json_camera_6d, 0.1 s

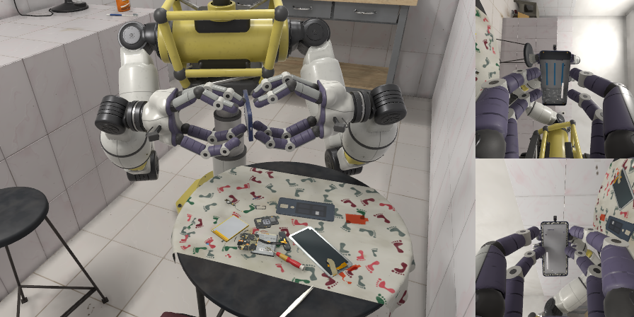R -12 -99 975, 98 6 -19, 5 84 54, 70, tips 29 -47 234, 29 48 235, -29 39 241, -29 -38 241. L 63 -116 996, -100 8 -3, -5 -84 -54, 67, tips 29 47 234, 29 -46 234, -29 -46 234, -29 46 234. Camera 733, -2 -84 -54
{"right": {"position": [-0.012, -0.099, 0.975], "rotation": [-0.193, 0.535, -0.822, 0.053, 0.843, 0.536], "gripper": 0.070, "thumb": [0.029, -0.047, 0.234], "index": [0.029, 0.048, 0.235], "middle": [-0.029, 0.039, 0.241], "ring": [-0.029, -0.038, 0.241]}, "left": {"position": [0.063, -0.116, 0.996], "rotation": [0.067, 0.533, -0.843, -0.053, -0.842, -0.537], "gripper": 0.067, "thumb": [0.029, 0.047, 0.234], "index": [0.029, -0.046, 0.234], "middle": [-0.029, -0.046, 0.234], "ring": [-0.029, 0.046, 0.234]}}

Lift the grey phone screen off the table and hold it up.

{"right": {"position": [-0.012, -0.099, 0.975], "rotation": [-0.193, 0.535, -0.822, 0.054, 0.843, 0.536], "gripper": 0.070, "thumb": [0.029, -0.047, 0.234], "index": [0.029, 0.048, 0.235], "middle": [-0.029, 0.028, 0.239], "ring": [-0.029, -0.029, 0.239]}, "left": {"position": [0.053, -0.114, 0.994], "rotation": [0.067, 0.528, -0.846, -0.059, -0.845, -0.532], "gripper": 0.067, "thumb": [0.029, 0.047, 0.234], "index": [0.029, -0.046, 0.234], "middle": [-0.029, -0.046, 0.234], "ring": [-0.029, 0.047, 0.234]}}
